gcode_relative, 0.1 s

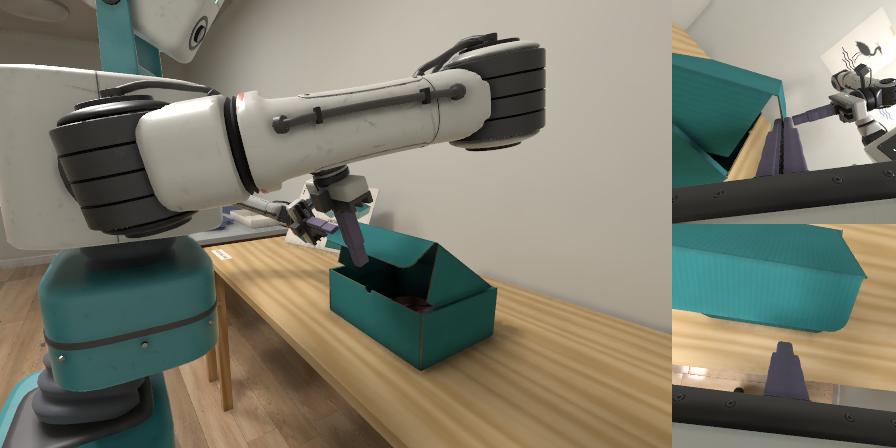R 410 -50 211, 38 1 -93, 3 -100 0, 0. L 472 146 219, 2 -100 0, -52 -1 85, 2. Base. Camera 36 -558 405, 52 83 -20, 85 -53 0

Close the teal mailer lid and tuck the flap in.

T1 G91 G1 X0.0 Y0.0 Z0.0 A0.0 B0.0 C0.0 S0.6
T2 G91 G1 X0.4 Y0.0 Z-0.9 A-0.4 B-0.9 C0.0 S0.4
